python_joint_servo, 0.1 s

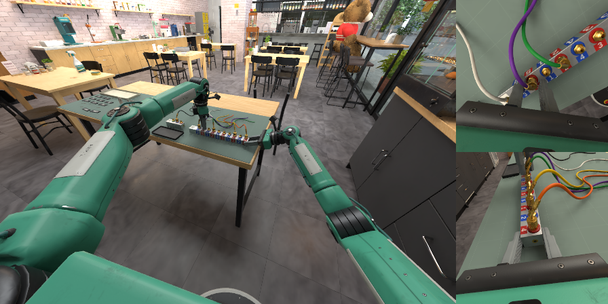R joints 57 4 -37 57 -90 65 -61, 767 90 20, 11 92 -38, 99 -12 0, 35. L joints 92 27 -87 42 -92 93 -41, 803 340 50, 0 0 -100, -82 -57 0, 25. Torso joints 472. Camera 139 23 470, 74 20 -64, 26 -97 0
right.servo_j([1.001, 0.066, -0.638, 0.989, -1.579, 1.133, -1.057])
right.gripper.move(0.035)
left.servo_j([1.600, 0.469, -1.521, 0.726, -1.602, 1.630, -0.708])
left.gripper.move(0.025)
torso.move(0.472)

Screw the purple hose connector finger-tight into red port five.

right.servo_j([1.001, 0.066, -0.639, 0.990, -1.581, 1.130, -1.053])
right.gripper.move(0.024)
left.servo_j([1.599, 0.468, -1.519, 0.724, -1.602, 1.631, -0.525])
left.gripper.move(0.030)
